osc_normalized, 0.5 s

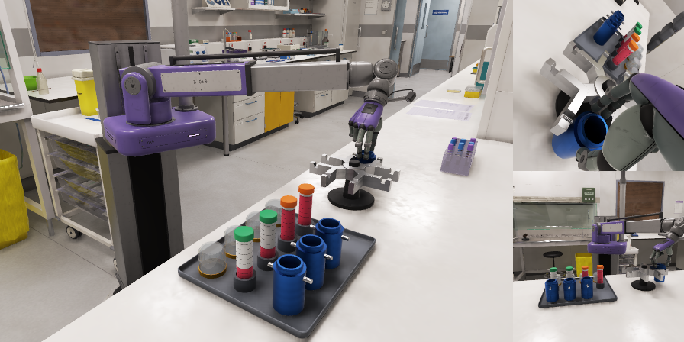R 625 426 115, -2 -1 -100, 37 -93 0, 50, tips 16 14 122, 24 80 123, 6 80 123, -8 29 65, -17 31 57. Base. Camera 1284 -374 454, -78 51 -37, 55 84 0

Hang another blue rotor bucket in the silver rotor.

[0.138, -0.224, 0.465, 0.000, 0.000, 0.000, -0.30, -0.006, -0.028, 0.000, 0.000, 0.028, 0.000, 0.000, 0.029, 0.000, -0.006, 0.012, 0.065, -0.005, 0.002, 0.058, 0.000, 0.000, 0.000]
